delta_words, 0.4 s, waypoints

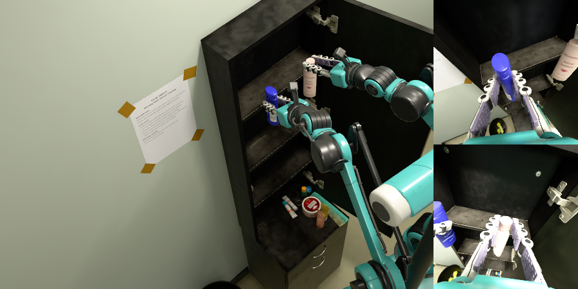R 156 1079 1085, -61 34 71, 76 0 65, 26. L 24 1134 985, -40 50 77, 89 0 46, 27. Camera 2102, -11 80 59, 99 13 0

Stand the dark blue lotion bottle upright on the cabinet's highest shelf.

R right 1 up 43 tipaway 0 close 9 L up 45 near 1 tipaway 0 close 8
